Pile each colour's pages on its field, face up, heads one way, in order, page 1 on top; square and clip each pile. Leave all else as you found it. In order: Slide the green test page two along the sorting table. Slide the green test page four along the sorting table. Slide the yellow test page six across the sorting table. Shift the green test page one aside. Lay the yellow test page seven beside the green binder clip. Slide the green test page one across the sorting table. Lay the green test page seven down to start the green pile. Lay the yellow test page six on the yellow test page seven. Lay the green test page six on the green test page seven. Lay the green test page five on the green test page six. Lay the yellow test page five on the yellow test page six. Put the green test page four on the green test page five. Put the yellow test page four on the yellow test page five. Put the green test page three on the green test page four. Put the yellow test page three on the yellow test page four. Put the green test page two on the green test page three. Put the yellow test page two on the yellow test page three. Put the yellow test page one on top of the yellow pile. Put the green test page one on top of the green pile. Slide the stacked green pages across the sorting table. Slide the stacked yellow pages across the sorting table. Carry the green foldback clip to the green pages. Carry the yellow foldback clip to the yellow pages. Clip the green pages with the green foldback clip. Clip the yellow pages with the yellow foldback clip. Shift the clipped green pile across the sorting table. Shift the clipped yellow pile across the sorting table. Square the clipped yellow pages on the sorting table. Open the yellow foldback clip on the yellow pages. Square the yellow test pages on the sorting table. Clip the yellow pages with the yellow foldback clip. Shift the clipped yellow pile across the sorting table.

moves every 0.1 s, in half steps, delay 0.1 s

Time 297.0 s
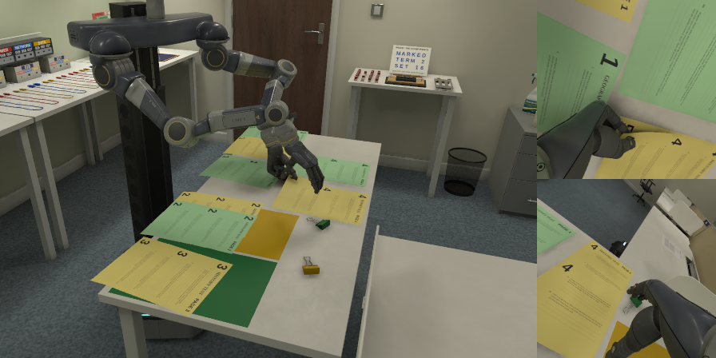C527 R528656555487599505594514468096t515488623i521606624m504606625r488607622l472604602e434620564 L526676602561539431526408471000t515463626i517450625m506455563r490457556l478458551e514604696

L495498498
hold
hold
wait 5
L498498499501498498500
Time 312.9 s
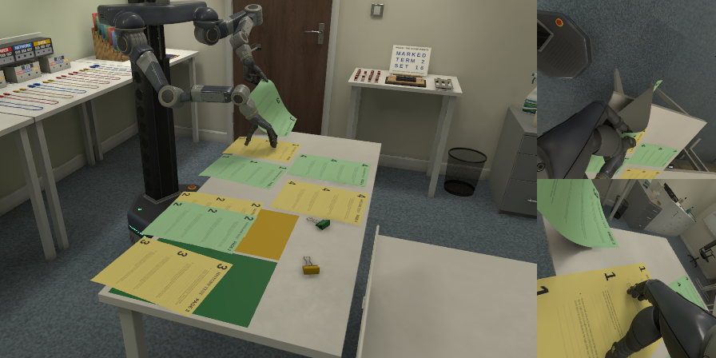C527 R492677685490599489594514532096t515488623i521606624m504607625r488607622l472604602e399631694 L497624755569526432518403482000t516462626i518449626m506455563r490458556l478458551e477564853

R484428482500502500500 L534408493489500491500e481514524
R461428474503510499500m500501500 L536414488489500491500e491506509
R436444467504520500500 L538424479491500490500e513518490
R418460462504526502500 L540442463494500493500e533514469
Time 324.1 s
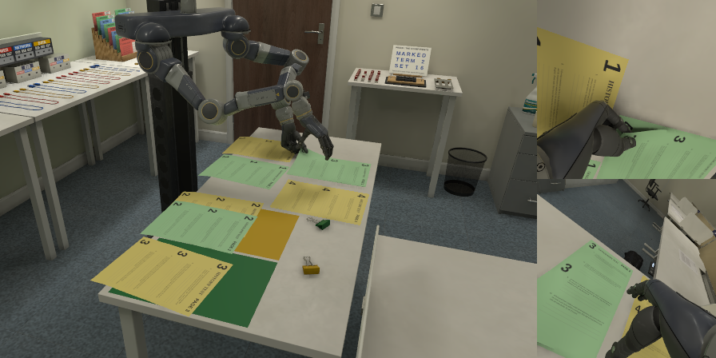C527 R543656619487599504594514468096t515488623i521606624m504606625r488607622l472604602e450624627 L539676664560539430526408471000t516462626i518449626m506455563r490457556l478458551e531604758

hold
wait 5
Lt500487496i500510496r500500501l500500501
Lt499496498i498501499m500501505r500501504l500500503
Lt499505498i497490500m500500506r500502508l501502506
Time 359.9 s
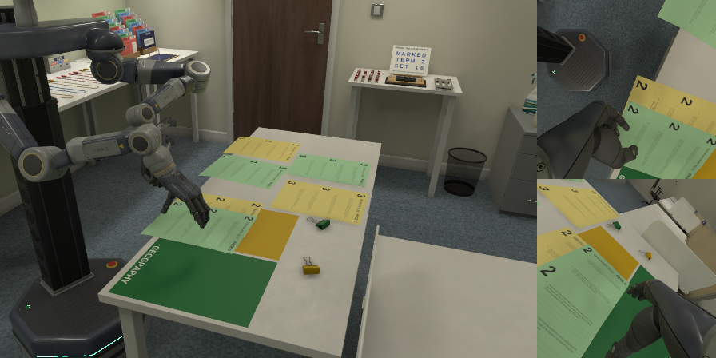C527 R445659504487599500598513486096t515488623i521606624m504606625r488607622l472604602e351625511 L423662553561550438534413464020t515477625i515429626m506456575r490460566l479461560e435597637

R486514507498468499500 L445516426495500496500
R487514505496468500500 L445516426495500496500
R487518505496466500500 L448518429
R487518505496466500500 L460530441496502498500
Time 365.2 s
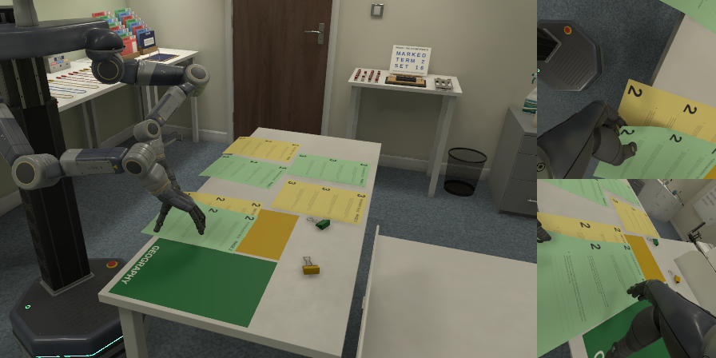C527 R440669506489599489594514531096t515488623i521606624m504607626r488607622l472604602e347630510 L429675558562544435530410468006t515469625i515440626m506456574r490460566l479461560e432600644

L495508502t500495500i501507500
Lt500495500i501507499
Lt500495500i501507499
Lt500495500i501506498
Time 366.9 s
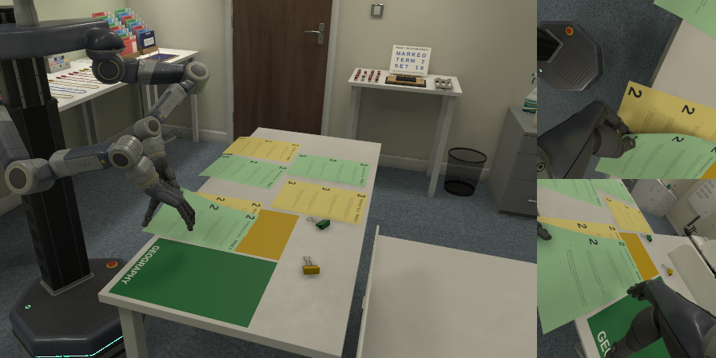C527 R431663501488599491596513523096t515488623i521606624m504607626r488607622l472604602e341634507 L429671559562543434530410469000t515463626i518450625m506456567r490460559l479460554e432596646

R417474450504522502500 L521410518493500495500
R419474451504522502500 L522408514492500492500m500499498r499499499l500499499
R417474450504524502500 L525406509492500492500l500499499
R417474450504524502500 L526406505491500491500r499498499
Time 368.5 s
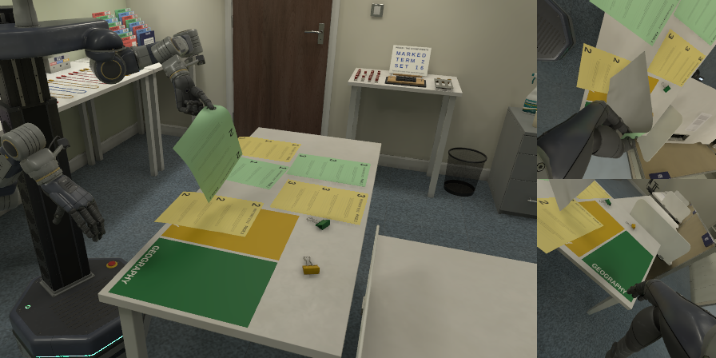C527 R386649474486599503597514481096t515488623i521606624m504607626r488607622l472604602e319646503 L460597550570513430510401491000t515463626i518451625m506455563r490457556l478458551e427571656

L557498416
R497500501 L557498416497502497500
L557498416e525506419
L553498414497502497500e519502412
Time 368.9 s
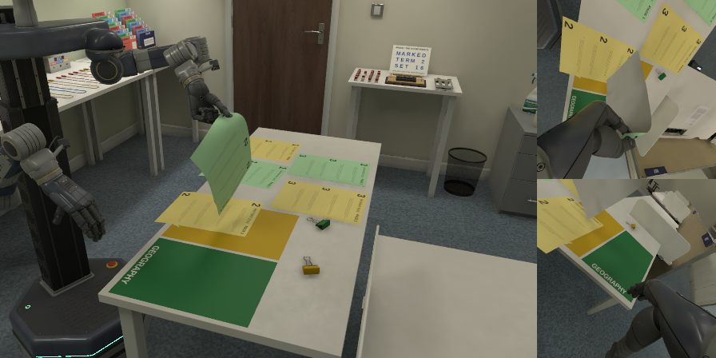C527 R386649473486599503597514481096t515488623i521606624m504607626r488607622l472604602e319646503 L474597531570511429508401492000t515463626i518451625m506455563r490457556l478458551e435573638

L545500413e514504410
L533500410e508504403
L519498403e501502400
L508496398e492504394
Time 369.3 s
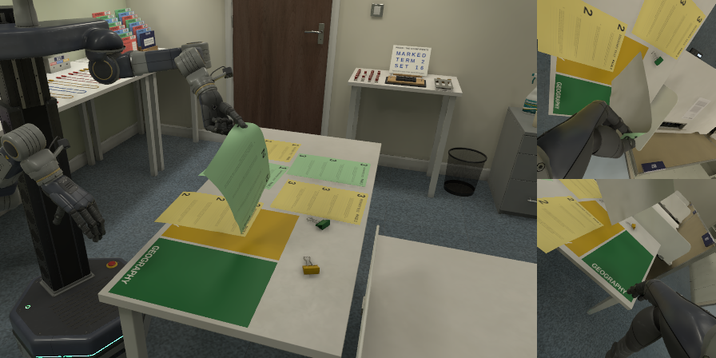C527 R386650473486599503597514481096t515488623i521606624m504607626r488607622l472604602e319646503 L485597511569510428507400493000t515463626i518451625m506455563r490457556l478458551e439573618

L501498398e483506394
L499500414e480506408
L496498455e486502448
L497498492498500499500e497500483
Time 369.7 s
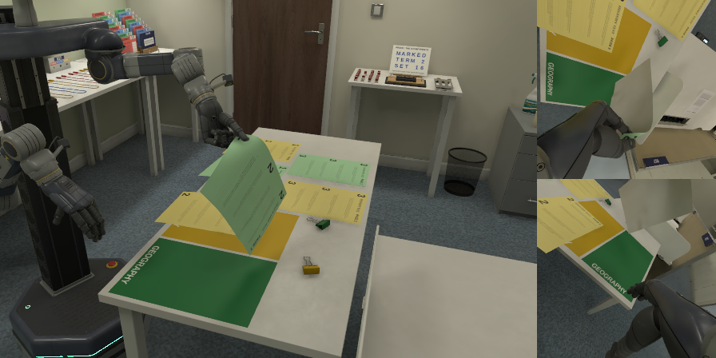C527 R386649473486599503597514481096t515488623i521606624m504607626r488607622l472604602e319646503 L486597490569510428507400493000t515463626i518451625m506455563r490457556l478458551e436574596

hold
hold
hold
hold
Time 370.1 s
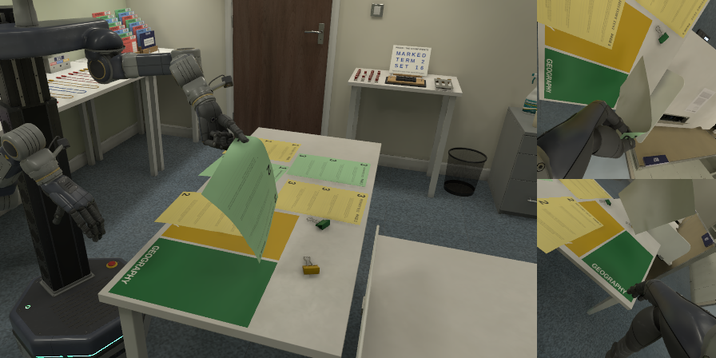C527 R386649474486599503597514482096t515488623i521606624m504607626r488607622l472604602e318646503 L486597489569509428507400494000t515463626i518451625m506455563r490457556l478458551e435574595

R500500500
L497498501
hold
hold
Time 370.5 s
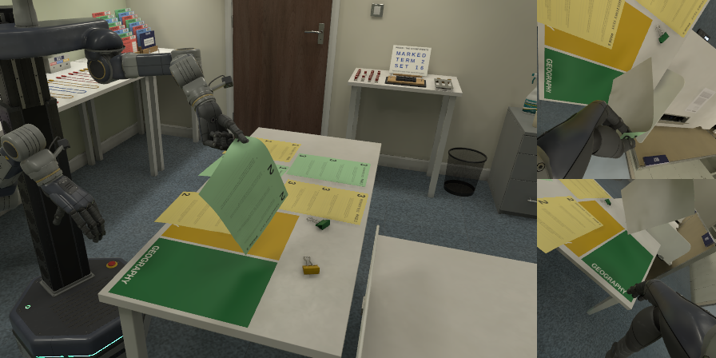C527 R387650473486599503597514481096t515488623i521606624m504607626r488607622l472604602e319646503 L486597488569509428506400494000t515463626i518451625m506455563r490457556l478458551e435574595

hold
B500502500
B500506500
B500513500
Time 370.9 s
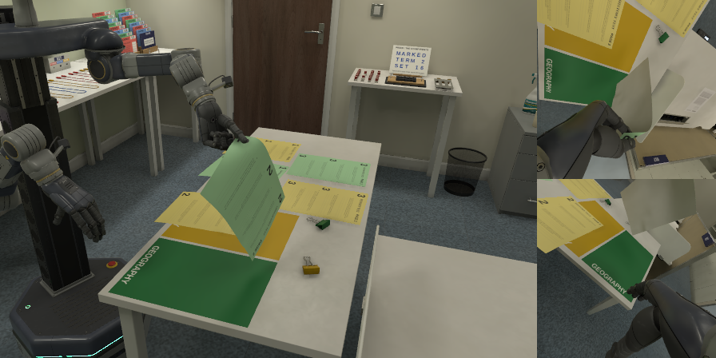C527 R387650473486599503597514482096t515488623i521606624m504607626r488607622l472604602e319646503 L486597488569509428506400494000t515463626i518451625m506455563r490457556l478458551e435574595

B500521500
R502498505 B500528500
B499534501
B499540501
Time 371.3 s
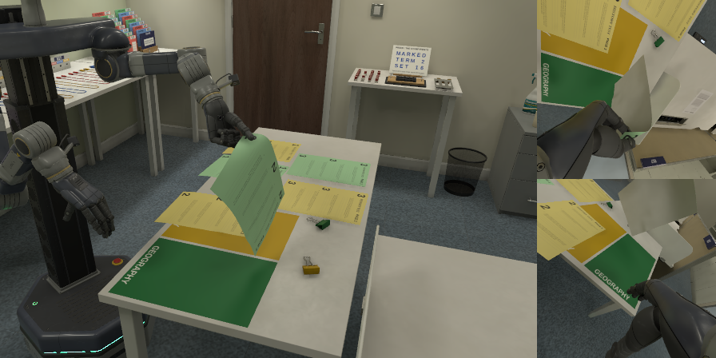C527 R392650480486599503597514481096t515488623i521606624m504607626r488607622l472604602e324646510 L492597494569509428506400494000t515463626i518451625m506455563r490457556l478458551e441574602

B499546500
B500551500
B500555501
B499559501
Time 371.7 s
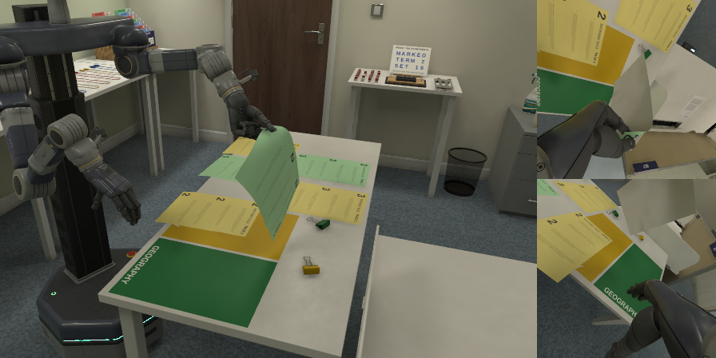C527 R405650495486599503597514482096t515488623i521606624m504607626r488607622l472604602e337646525 L504597510569509428506400494000t515463626i518451625m506455563r490457556l478458551e454574617

B499563501
B499566501
B499567501
B499568500
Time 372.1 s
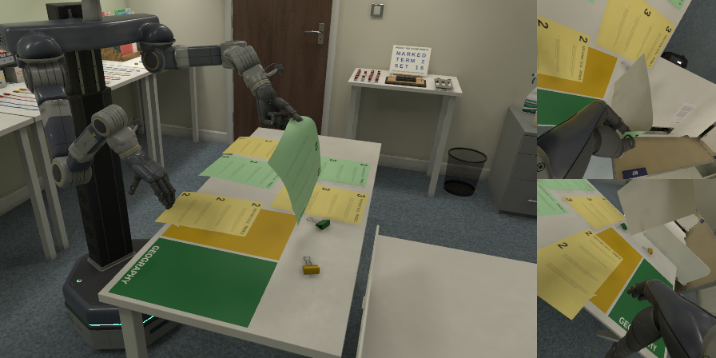C527 R423650517486599503597514482096t515488623i521606624m504607626r488607622l472604602e355646547 L523597532569509429506400494000t515463626i518451625m506455563r490457556l478458551e472574639

B499569500
B499569501
B500569501
B500567501
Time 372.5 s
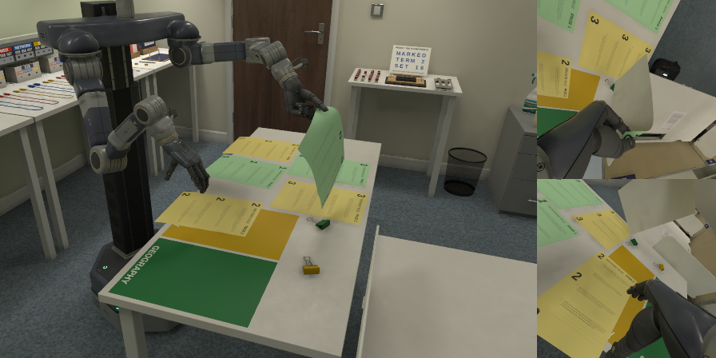C527 R444650540486599503597514482096t515488623i521606624m504607626r488607622l472604602e375646570 L543597556569509429507400494000t515463626i518451625m506455563r490457556l478458551e491574662

B499564501
B499561501
B499558500
B499554500
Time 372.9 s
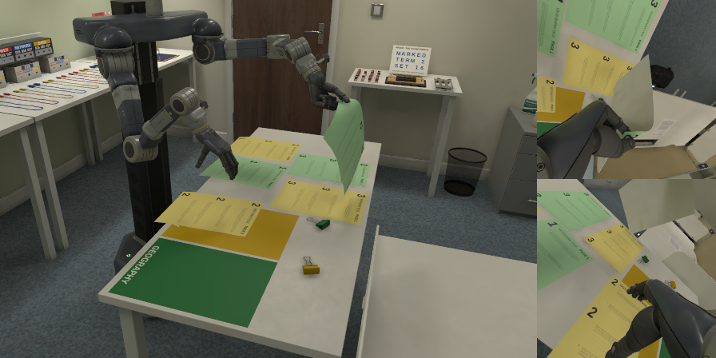C527 R463650563486599503597514482096t515488623i521606624m504607626r488607622l472604602e394646592 L562597579570509429507400494000t515463626i518451625m506455563r490457556l478458551e510574685

B499549500
B500543501
B500537501
B500531500
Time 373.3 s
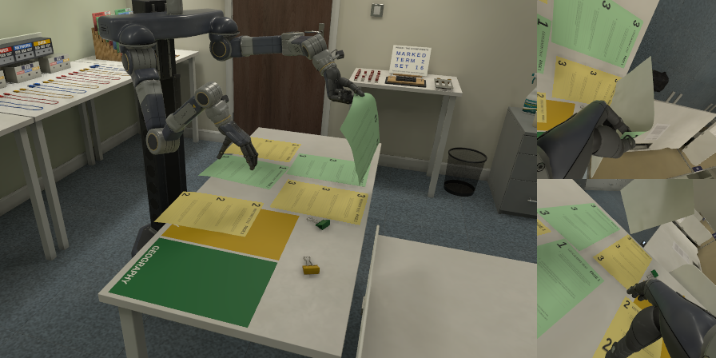C527 R477649581486599502597514482096t515488623i521606624m504607626r488607622l472604602e409646609 L577597597570509429507400494000t515463626i518451625m506455563r490457556l478458551e524574702

B500525500
B500518500
B500511500
B500505500
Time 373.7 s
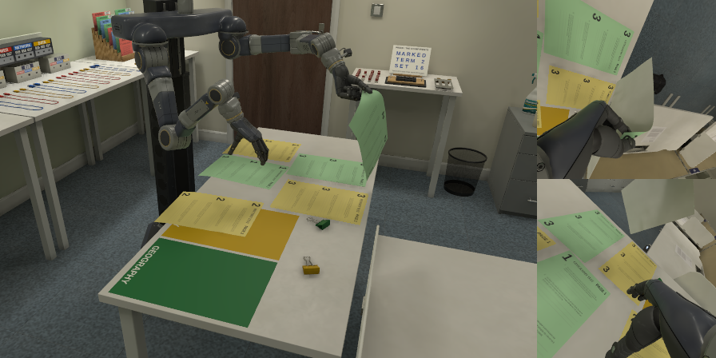C527 R485650589486599502597514483096t515488623i521606624m504607626r488607622l472604602e416646618 L584597605570509429507400494000t515463626i518451625m506455563r490457556l478458551e532574711

hold
hold
hold
hold
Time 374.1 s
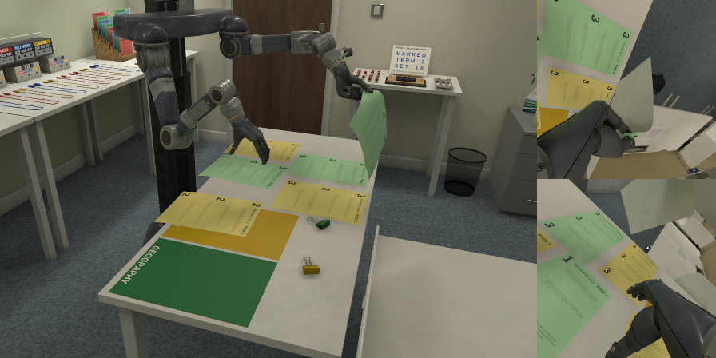C527 R485650590486599503597514482096t515488623i521606624m504607626r488607622l472604602e417646619 L585597606570509429506400494000t515463626i518451625m506455563r490457556l478458551e533574712

hold
hold
L481518522
L464538543500502500500
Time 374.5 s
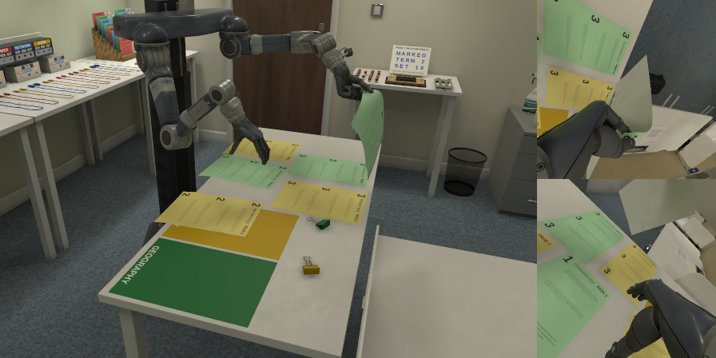C527 R485650590486599503597514483096t515488623i521606624m504607626r488607622l472604602e417646619 L585597606570509429507400494000t515463626i518451625m506455563r490457556l478458551e533574712

L459548552
L459550554502502501500
L455556557505502504500e508518552
L454558559505500504500e505516548
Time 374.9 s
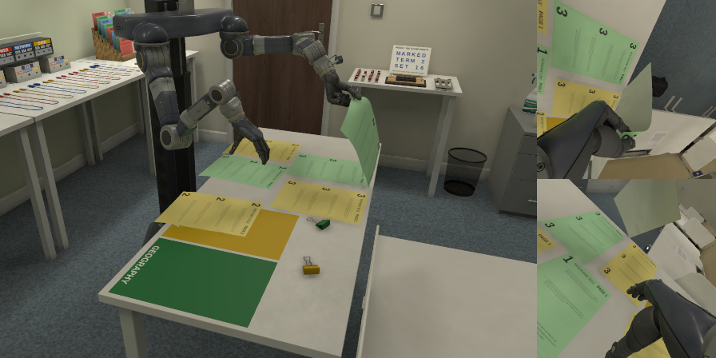C527 R485650590486599503597514483096t515488623i521606624m504607626r488607622l472604602e417646619 L576607616569509428507400493000t515463626i518451625m506455563r490457556l478458551e536578724

L452560560505500504500e502516549
L452560560507500505500e501522547
L451556561507500505500e500522544
L451556561506500507500
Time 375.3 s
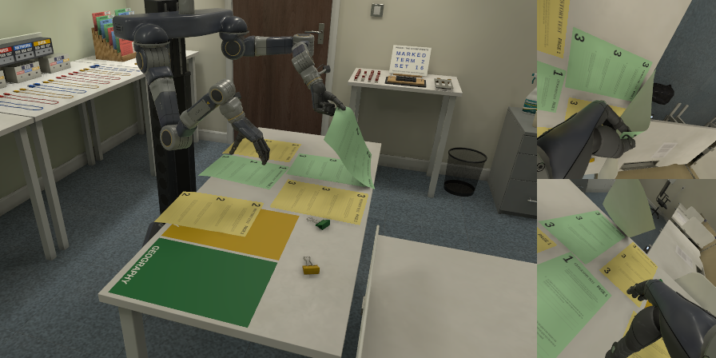C527 R485650590486599503597514483096t515488623i521606624m504607626r488607622l472604602e417646619 L566621629568515428510401489000t515463626i518451625m506455563r490457556l478458551e536582736

L452560560506500507500
R505498504 L453560558507500505500
R535504520500502500500 L456566555507500505500
R570508535500506500500 L458570549506500507500
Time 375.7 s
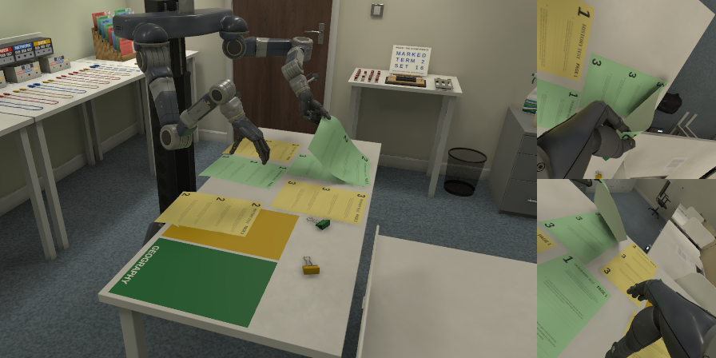C527 R486650590486599503597514483096t515488623i521606624m504607626r488607622l472604602e417646619 L556634643567521429515402485000t515463626i518451625m506455563r490457556l478458551e535587746

R585508544500508500500 L462572547508500508500
R587508545500506500500 L468572543508500508500
R585508544498506499500 L470570537508500508500
R584508544499508497500 L472568534509500509500
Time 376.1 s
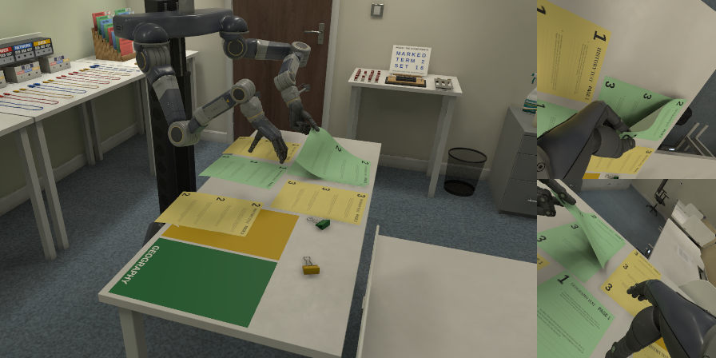C527 R503652599486599504596515478096t515488623i521606624m504607626r488607622l472604602e426642620 L548651653566528430520404480000t515463626i518451625m506455563r490457556l478458551e533595753

R583508545501508498500 L474566528509500509500
R584506544501506498500 L479564523508500506500
R585506544499506497500 L484552517507500505500
R584508544498506499500 L490542513
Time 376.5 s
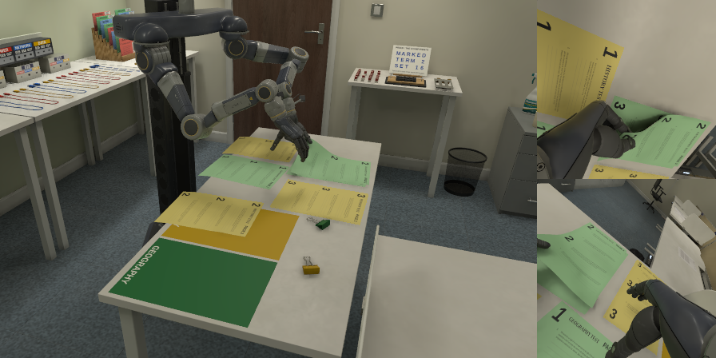C527 R523654609486599504595515473096t515488623i521606624m504607626r488607622l472604602e437636623 L542666660564536432525407474000t515463626i518451625m506455563r490457556l478458551e531602755

R584508544498506499500 L491536511504500502500
R578506541499506497500 L490532509
R546504525501504498500 L494520504
R512500507501502498500
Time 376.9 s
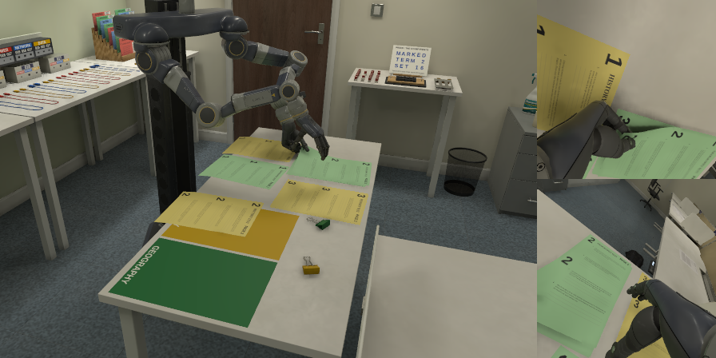C527 R542656619486599504594515469096t515488623i521606624m504607626r488607622l472604602e450626628 L540675662563539433526408472000t515463626i518451625m506455563r490457556l478458551e529606756

hold
R495498498
hold
L497498501
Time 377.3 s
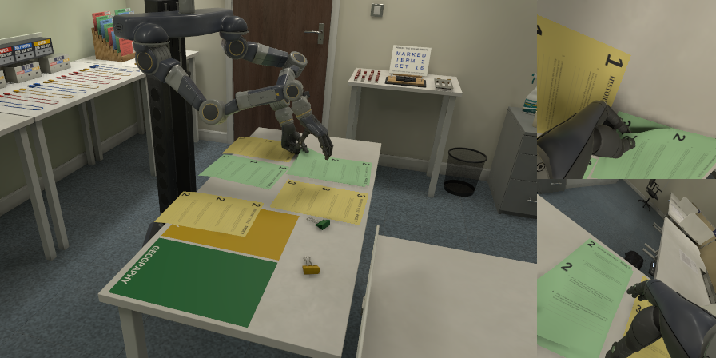C527 R543656620487599505594514468096t515488623i521606624m504607626r488607622l472604602e451625629 L540676662563539433527408472000t515463626i518451625m506455563r490457556l478458551e529606756

hold
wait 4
R496498498
hold
hold
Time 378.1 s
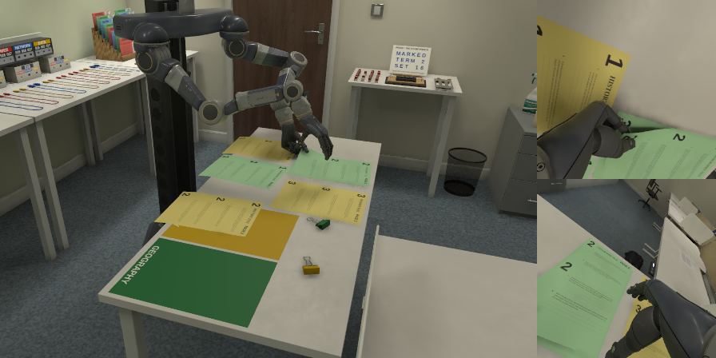C527 R543656619487599504594514468096t515488623i521606624m504607626r488607622l472604602e451625629 L540676662563539433527408472000t515463626i518451625m506455563r490457556l478458551e529606756

hold
L498498504500512500500
L497498507500524500500
L498498505500518500500i501511496
L497498501
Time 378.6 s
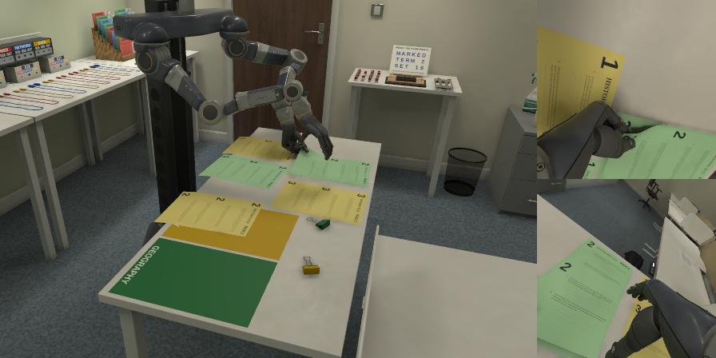C527 R543656619487599505594514468096t515488623i521606624m504607626r488607622l472604602e451625629 L540676663557539428524408469000t515463626i518451625m506455563r490457556l478458551e529603758

hold
hold
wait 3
L495500502
L494500504500498500500
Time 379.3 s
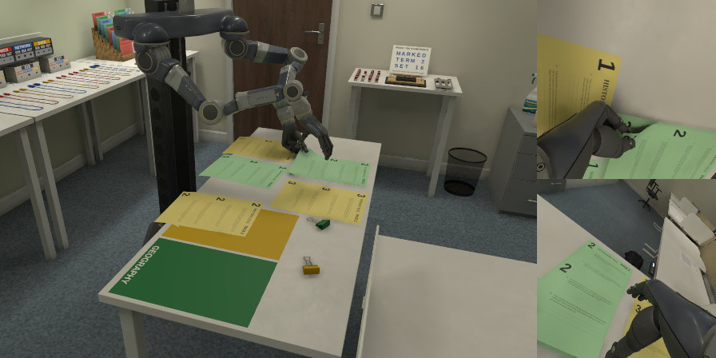C527 R543656619487599504594514468096t515488623i521606624m504607626r488607622l472604602e451625629 L540676663555539426523408469000t514463626i518451625m506455563r490457556l478458551e529602758

hold
hold
hold
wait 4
L496498500500494500500
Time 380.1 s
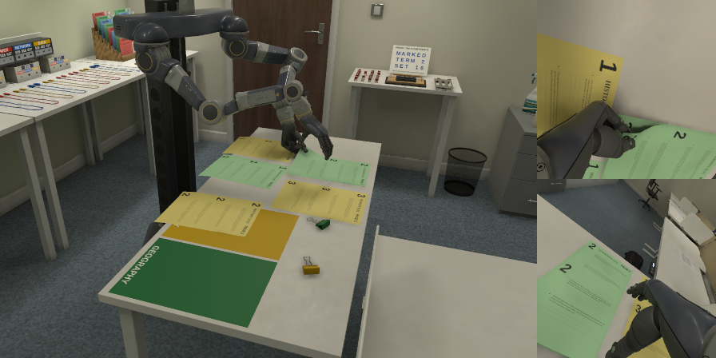C527 R543656619487599504594514468096t515488623i521606624m504607626r488607622l472604602e451625629 L539676663556539427524408469000t514463626i518451625m506455563r490457556l478458551e529602759

L494498499500488500500
L495498498
hold
hold
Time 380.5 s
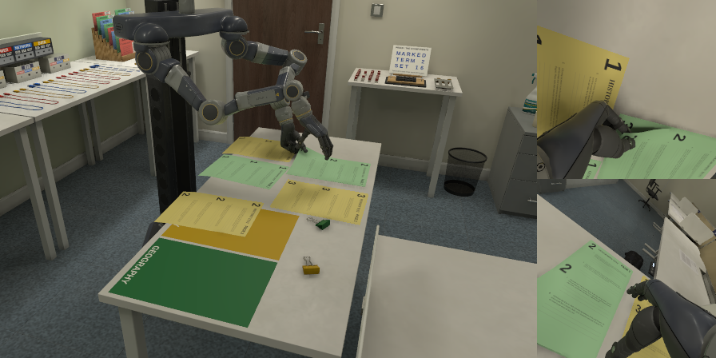C527 R543656619487599505594514468096t515488623i521606624m504607626r488607622l472604602e451625629 L539676663560539430525408470000t514463626i518451625m506455563r490457556l478458551e529604758

hold
Lt501488496i500509496m500500501
Lt501496498i499500499m500501505r500501502l500500502
Lt501505499i498489500m500501509r500502505l501501504
L498498499t501509499i498486500m500499508r500502509l501502505
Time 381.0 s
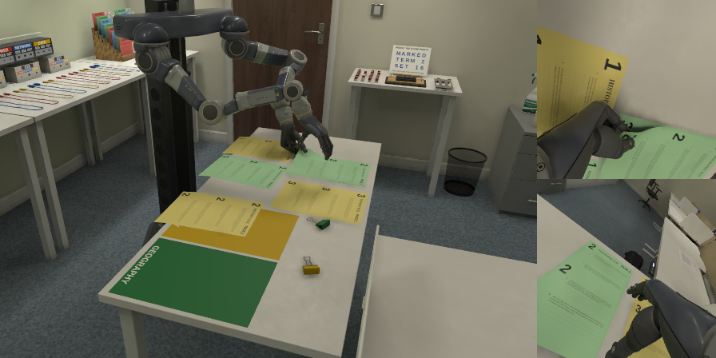C527 R543656619487599504594514468096t515488623i521606624m504607626r488607622l472604602e451625629 L539676663560539430525408470000t514462625i517449625m506456566r490458557l478458552e529604758

Lt501510500i498486500m500500502
Lt500506500i499493500m500500502
Lt500502500i499495501m500500503r500500502l500500502
Lm500500502
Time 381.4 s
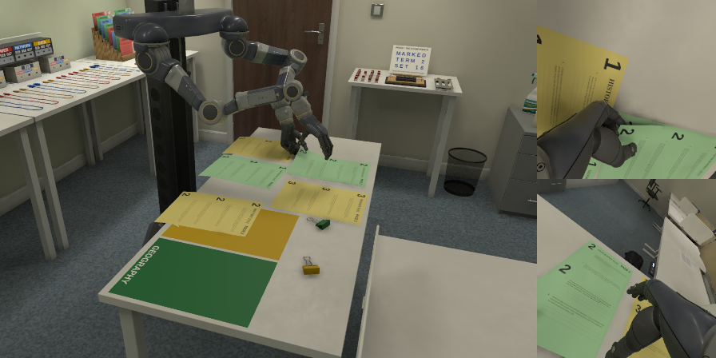C527 R543656619487599504594514468096t515488623i521606624m504607626r488607622l472604602e451625629 L539676663560539430525408470008t515471624i516439624m506456572r490460565l479460557e529604758

L497498501i499494501m500500502l500500502
Lm500500502
L498496499i499494501l500501501
L498494499
L496494498
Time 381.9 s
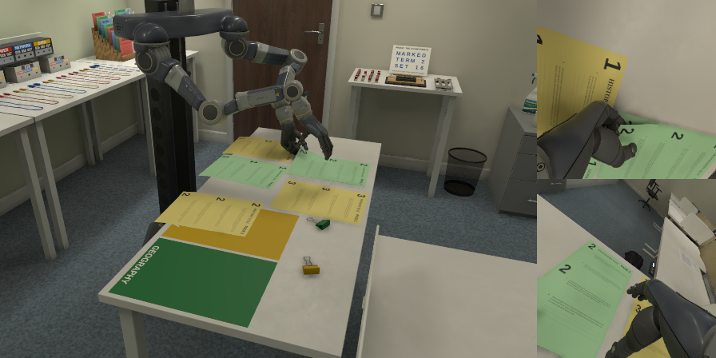C527 R543656619487599505594514468096t515488623i521606624m504607626r488607622l472604602e451625629 L539675663560539430525408470010t515471624i515436625m506456574r490460566l478460559e529604758

L496494498
L498494499l501500501
Li500501500
L491494509504500502500i500503500
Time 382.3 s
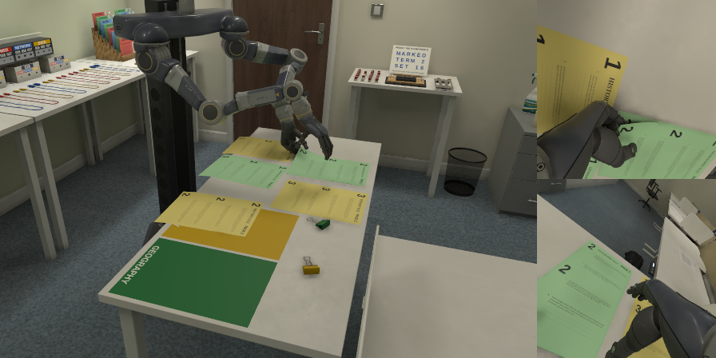C527 R543656619487599504594514468096t515488623i521606624m504607626r488607622l472604602e451625629 L539674663560539430526408470012t515471624i515433626m506456575r490460566l478461559e529603758

L480492522508500506500
L474490530511500509500
L471490531512500512500
L473480532509500509500
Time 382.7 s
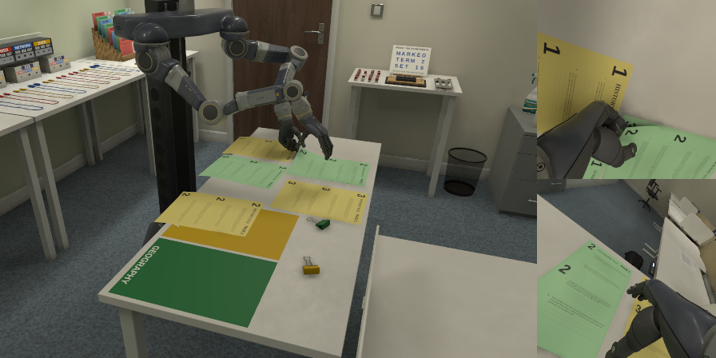C527 R543656619487599505594514468096t515488623i521606624m504607626r488607622l472604602e451625629 L536673667558545432529411465010t515471624i515435626m506456575r490460566l479461560e530600759

L473462532507500505500
L470448533
L470442533
L476452524
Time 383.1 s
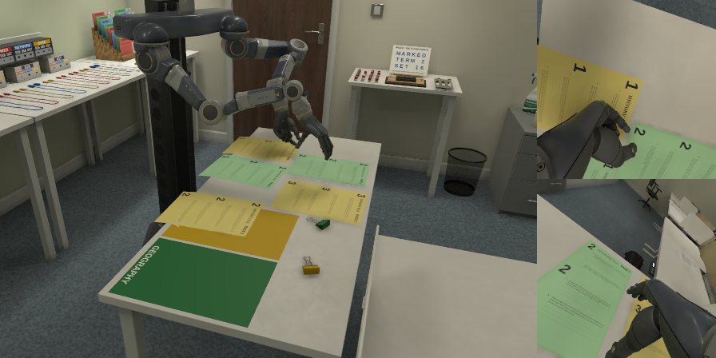C527 R543656619487599505594514468096t515488623i521606624m504607626r488607622l472604602e451625629 L530666674555552434534414461010t515471624i515435626m506456575r490460566l479461560e529592763

L489476510
hold
L498500499
hold
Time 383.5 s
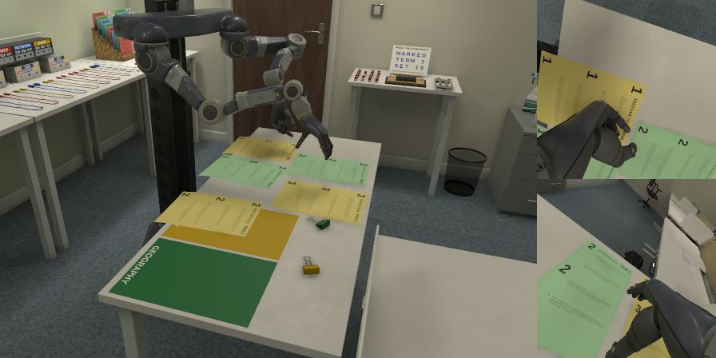C527 R543656619487599505594514468096t515488623i521606624m504607626r488607622l472604602e451625629 L527660678555552435534414461010t515471624i515435626m506456575r490460566l479461560e528588767

B500498500
B500493500
B499485499
B498476499
